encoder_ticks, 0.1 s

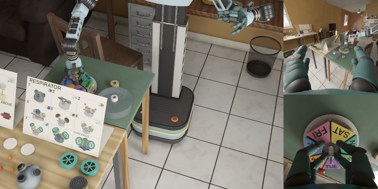R joints 29 48 -40 70 56 -77 -113, 481 -404 71, 1 0 -100, -54 84 0, 26, tips 19 -21 131, 19 21 131, -19 14 133, -19 -13 133. L joints -25 18 67 125 127 -97 33, 290 350 441, 58 -81 -7, -81 -58 -2, 112, tips 19 66 131, 19 -66 131, -19 -66 131, -19 66 131. Torso joints 808. Base. Camera 1819 370 1451, -67 -20 -71, -28 96 0
2384,2592,1598,2849,2688,1176,757,26,19,-21,131,19,21,131,-19,14,133,-19,-13,133,1763,2249,2806,3475,3492,949,2426,112,19,66,131,19,-66,131,-19,-66,131,-19,66,131,808,0,0,2048

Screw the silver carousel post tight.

2347,2563,1655,2875,2638,1147,1210,26,19,-22,131,19,21,131,-19,3,129,-19,-2,129,1763,2249,2806,3476,3492,950,2427,112,19,66,131,19,-66,131,-19,-66,131,-19,66,131,808,0,0,2048
